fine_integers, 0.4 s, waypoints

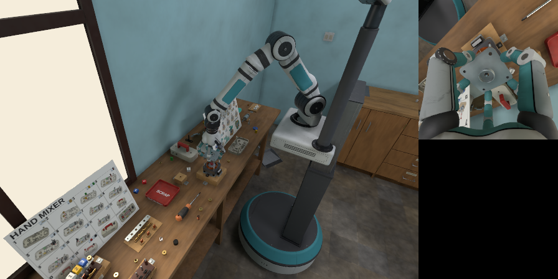R 435 333 167, 0 0 -100, 100 2 0, 85, tips 0 -52 147, 46 -16 146, 30 40 146, -29 40 146, -45 -16 146. Base. Camera -25 1137 958, 41 -69 -60, -86 -52 2
43477,33307,16651,21995,22391,4,8456,0,-5156,14682,4623,-1569,14623,2962,4014,14624,-2899,4000,14636,-4535,-1551,14615,0,0,0

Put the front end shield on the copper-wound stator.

43400,33333,15552,22092,22294,-18,6956,0,-4487,14540,3723,-1403,14440,2944,3480,14538,-2870,3316,14536,-3548,-1404,14367,-5,-18,0
